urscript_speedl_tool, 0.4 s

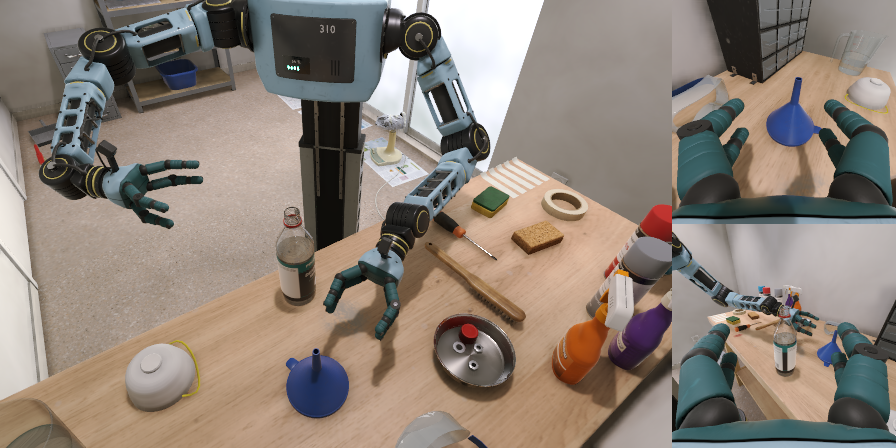R -284 441 559, 99 4 -14, -15 1 -99, 112, tips 19 -64 131, 19 64 131, -19 64 131, -19 -64 131. L 40 578 387, -49 30 -82, -87 -7 49, 83, tips 18 50 131, 19 -50 131, -19 -50 131, -19 50 131. Camera 701, 1 68 73, 100 -1 0

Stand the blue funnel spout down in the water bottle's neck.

speedl(in_tool([-0.001, 0.000, -0.001, 0.00, 0.00, 0.00]), a=5) # right
rq_move(0) # right
set_thumb([0.000, 0.000, 0.000]) # right
set_index([0.000, 0.000, 0.000]) # right
set_middle([0.000, 0.000, 0.000]) # right
set_ring([0.000, 0.000, 0.000]) # right
speedl(in_tool([-0.068, 0.038, 0.071, -0.06, 0.37, 0.12]), a=5) # left
rq_move(64) # left
set_thumb([0.000, 0.000, 0.000]) # left
set_index([0.000, 0.000, 0.000]) # left
set_middle([0.000, 0.000, 0.000]) # left
set_ring([0.000, 0.000, 0.000]) # left
